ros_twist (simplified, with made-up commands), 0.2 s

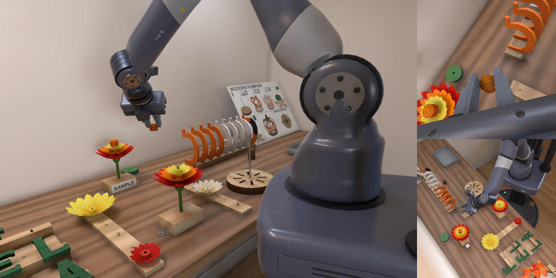R 546 -185 1002, 21 -69 -69, -95 -30 1, 23. Base. Camera 94 500 1154, 36 -90 -25, -93 -36 -4

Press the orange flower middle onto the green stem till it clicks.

twist: {linear: {x: -0.167, y: 0.145, z: 0.050}, angular: {x: -0.01, y: -0.02, z: 0.44}}
gripper: {position: 0.000}
cmd_vel: {linear: {x: 0.000, y: 0.000}, angular: {z: 0.00}}
